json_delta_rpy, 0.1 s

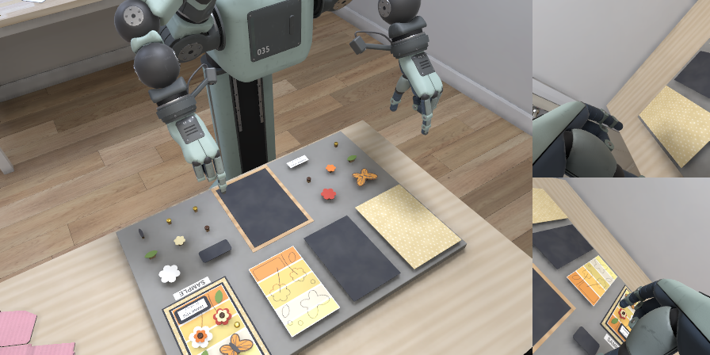R 436 -321 987, 0 5 -100, 100 0 0, 47, tips 13 -2 105, 13 79 106, 5 37 62, -9 34 55. L 527 49 1006, 0 -5 -100, -100 0 0, 48, tips 13 2 105, 13 -80 106, 5 -36 62, -9 -33 55. Base. Camera 937 -477 1516, -61 32 -73, 51 86 -5

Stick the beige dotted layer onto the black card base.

{"right": {"position": {"x": 12.3, "y": 17.1, "z": -8.7}, "rotation": {"roll": 0.6, "pitch": 0.0, "yaw": 0.0}, "grip": 0.52, "thumb": {"thumb_x": 0.1, "thumb_y": -11.6, "thumb_z": -2.3}, "index": {"index_x": 0.0, "index_y": 12.4, "index_z": -1.4}, "middle": {"middle_x": 1.0, "middle_y": 0.0, "middle_z": 2.0}, "ring": {"ring_x": 0.0, "ring_y": -1.0, "ring_z": 2.0}}, "left": {"position": {"x": 7.6, "y": 1.8, "z": -10.2}, "rotation": {"roll": -0.7, "pitch": 0.1, "yaw": 0.0}, "grip": 0.53, "thumb": {"thumb_x": -0.9, "thumb_y": 10.8, "thumb_z": -1.3}, "index": {"index_x": 0.0, "index_y": -10.7, "index_z": -1.4}, "middle": {"middle_x": 1.0, "middle_y": 0.0, "middle_z": 2.0}, "ring": {"ring_x": 0.0, "ring_y": 1.0, "ring_z": 1.8}}}
